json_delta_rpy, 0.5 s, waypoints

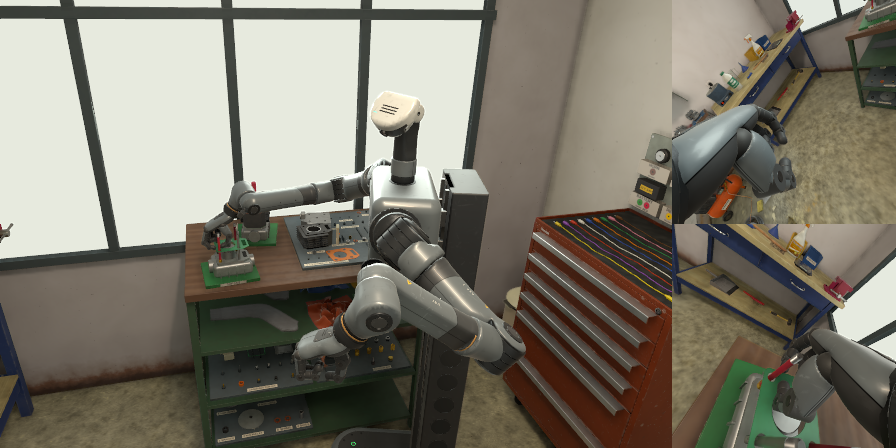R 650 -289 114, -2 6 -100, 99 15 -2, 4, tips 17 30 108, 25 57 109, 6 44 69, -13 41 61. L 220 510 284, 0 0 -100, -98 19 0, 10, tips 18 -28 107, 26 -65 109, 6 -44 75, -13 -40 67. Camera 156 1247 957, 5 -90 -43, -100 -6 2

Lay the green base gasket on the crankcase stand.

{"right": {"position": {"x": 0.0, "y": 0.0, "z": 0.1}, "grip": 0.14, "thumb": {"thumb_x": -0.2, "thumb_y": -6.9, "thumb_z": 0.0}, "index": {"index_x": 1.1, "index_y": 8.8, "index_z": 0.0}, "middle": {"middle_x": 0.0, "middle_y": 0.0, "middle_z": 2.0}, "ring": {"ring_x": 0.0, "ring_y": 0.0, "ring_z": 2.0}}, "left": {"position": {"x": 0.1, "y": -0.1, "z": 0.0}, "rotation": {"roll": 0.0, "pitch": 0.0, "yaw": 0.1}, "thumb": {"thumb_x": 0.0, "thumb_y": 0.2, "thumb_z": 0.1}, "index": {"index_x": -0.2, "index_y": -0.1, "index_z": -0.4}, "middle": {"middle_x": 0.0, "middle_y": 0.0, "middle_z": -0.4}, "ring": {"ring_x": 0.0, "ring_y": 0.0, "ring_z": 0.1}}}
